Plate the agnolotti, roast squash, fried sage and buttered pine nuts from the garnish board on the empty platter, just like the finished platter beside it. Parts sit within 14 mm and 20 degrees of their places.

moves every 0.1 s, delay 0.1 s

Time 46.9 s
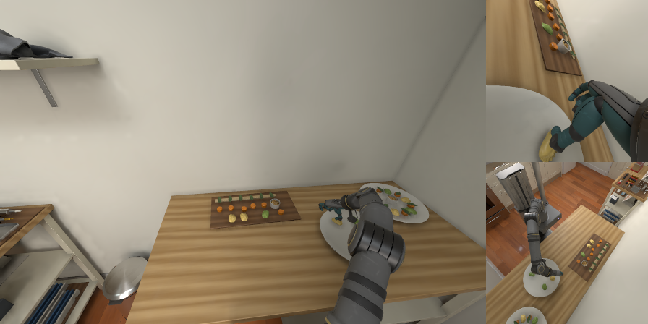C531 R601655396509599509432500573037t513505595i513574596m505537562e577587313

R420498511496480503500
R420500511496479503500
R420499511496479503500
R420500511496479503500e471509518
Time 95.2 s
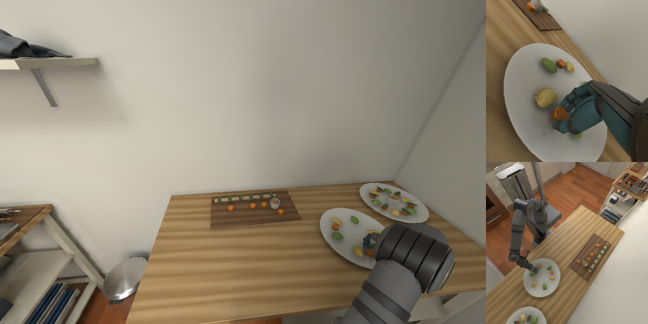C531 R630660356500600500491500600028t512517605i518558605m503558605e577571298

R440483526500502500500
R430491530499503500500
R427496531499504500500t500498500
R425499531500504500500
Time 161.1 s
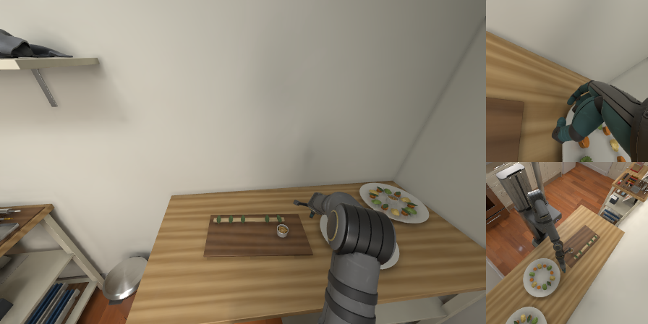C531 R583652396502599515554487583018t514518590i514560592m505537562e556565305

R442497498505458498500e471493497
R443496499505458498500
R445495499505458499500
R445496500504458499500
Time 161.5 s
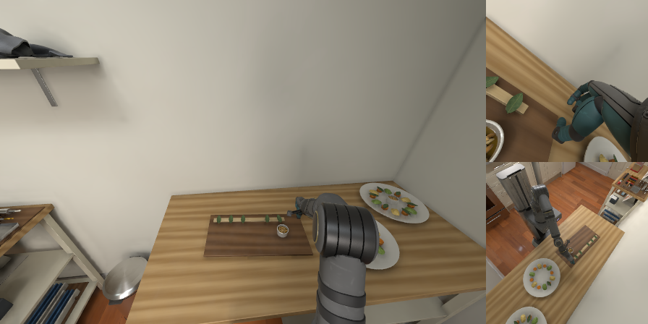C531 R563650396497598520508480598018t514518590i514560592m505537562e547561303

R444497500504458500500
R444499501503458500500
R444499501502458500500
R445500501501458500500
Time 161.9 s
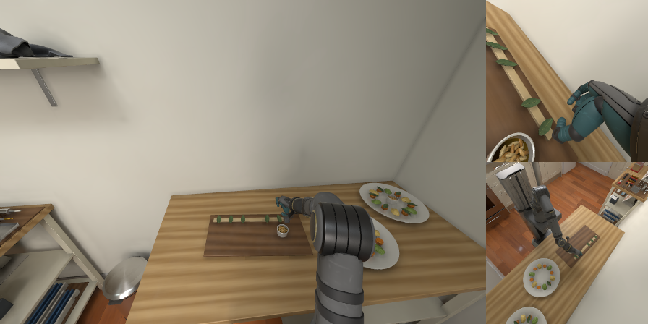C531 R544649396487597520461476589018t514518590i514560592m505537562e547562304

R445501501499458499500
R444503501498457497500
R443504501497457495500
R443506501497458493500
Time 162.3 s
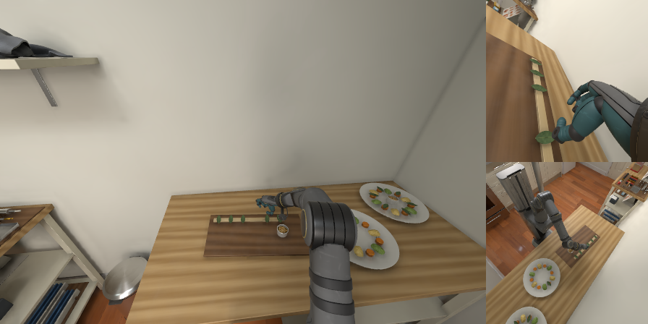C531 R525650396482598512422478559018t514518590i514560592m505537562e545568311

R442508501498459492500
R439511501499462491500
R437514501499467491500
R442518501499477492500
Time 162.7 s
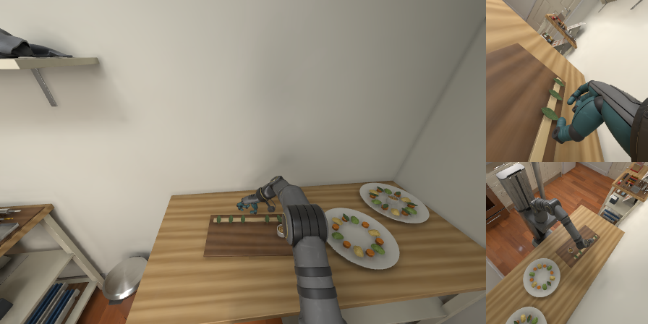C531 R505653396488599502402488517018t514518590i514560592m505537562e539579320

R453520500500486493500
R469518500501494495500
R483514500501498496500
R493508500
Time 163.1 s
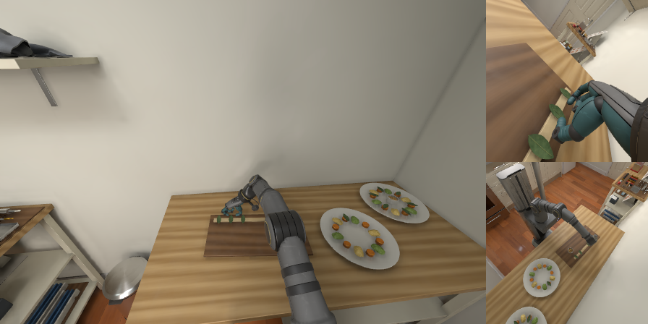C531 R490660396496600500400496500018t514518590i514560592m505537562e530590325

hold
hold
R500500500
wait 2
R501503500500499501500
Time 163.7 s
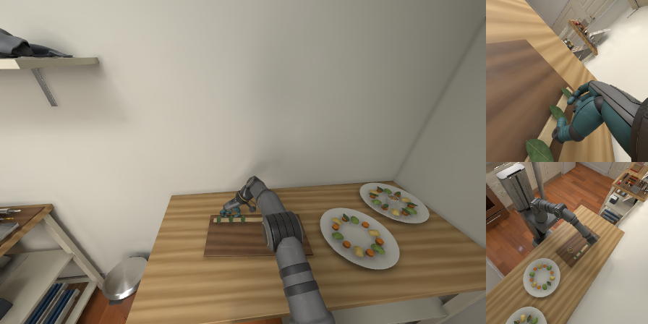C531 R489661396498600500400498500018t514518590i514560592m505537562e529591325

R501506501
R501509501
R501510501
R501508500
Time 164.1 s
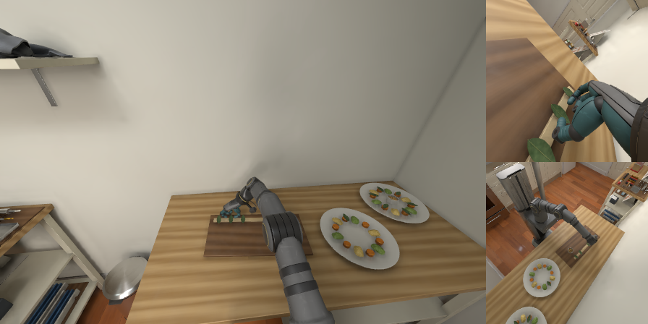C531 R489663396497600500400497499018t514518590i514560592m505537562e529593326

R501506500
hold
hold
hold
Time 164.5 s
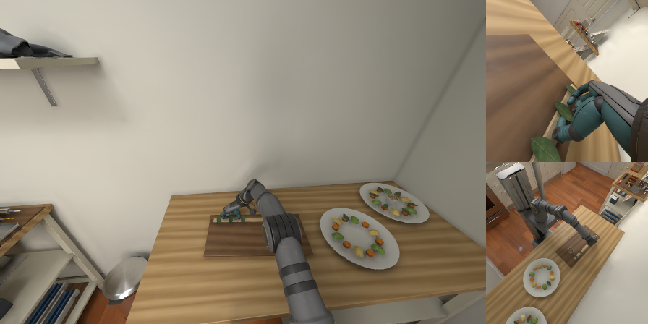C531 R489666396497600500400497500018t514518590i514560592m505537562e529594326

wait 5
R501499499t501505500i501495500
R501500498
Ri501495500
Ri500495500
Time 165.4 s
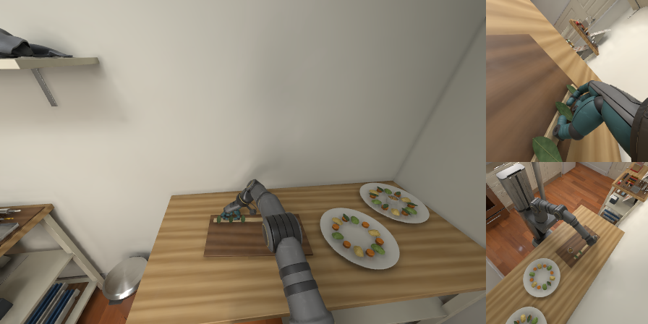C531 R489666396497600500400497500012t514522590i515556592m505537562e529594326

Rt500502500i500495500
Ri500495500
Ri500499500
Rt500500499i500499499m500500499
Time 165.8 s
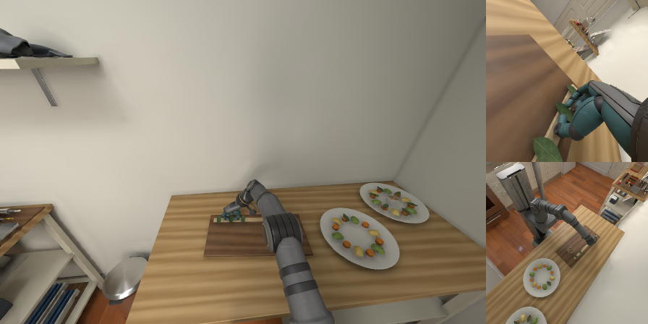C531 R489666396497600500400497500008t514523590i515552592m505536562e529594326

Rm500500498
Rt500502499i500497499
Rt500502500m500500498
R501499500m500500498
R501496500
R501492500
